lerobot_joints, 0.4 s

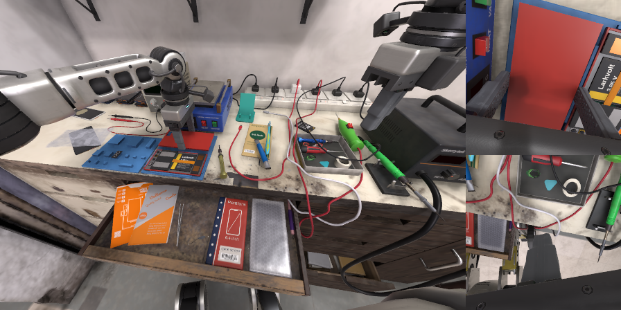R joints 139 70 -110 118 -64 105 39, 330 -300 271, 0 0 -100, 17 -98 0, 0. L joints 93 18 -91 69 -88 91 -54, 533 81 120, 0 1 -100, -96 28 0, 81. Torso joints 228. Base. Head -8 45. Camera 121 -11 431, 70 -10 -71, -14 -99 0
{"right_j1.pos": 138.8, "right_j2.pos": 69.8, "right_j3.pos": -110.3, "right_j4.pos": 117.9, "right_j5.pos": -63.6, "right_j6.pos": 105.2, "right_j7.pos": 38.7, "right_grip.pos": 0, "left_j1.pos": 92.8, "left_j2.pos": 17.6, "left_j3.pos": -91.0, "left_j4.pos": 69.2, "left_j5.pos": -87.6, "left_j6.pos": 91.2, "left_j7.pos": -54.4, "left_grip.pos": 74, "t1.pos": 227.8, "forward.pos": 0.0, "left.pos": 0.0, "turn_left.pos": 0.0, "pan.pos": -8.0, "tilt.pos": 45.0}

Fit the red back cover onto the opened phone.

{"right_j1.pos": 138.8, "right_j2.pos": 69.8, "right_j3.pos": -110.3, "right_j4.pos": 117.9, "right_j5.pos": -63.6, "right_j6.pos": 105.2, "right_j7.pos": 38.7, "right_grip.pos": 0, "left_j1.pos": 93.9, "left_j2.pos": 28.8, "left_j3.pos": -90.0, "left_j4.pos": 92.1, "left_j5.pos": -86.5, "left_j6.pos": 92.1, "left_j7.pos": -42.6, "left_grip.pos": 71, "t1.pos": 227.8, "forward.pos": -0.1, "left.pos": 0.0, "turn_left.pos": 0.0, "pan.pos": -8.0, "tilt.pos": 45.0}
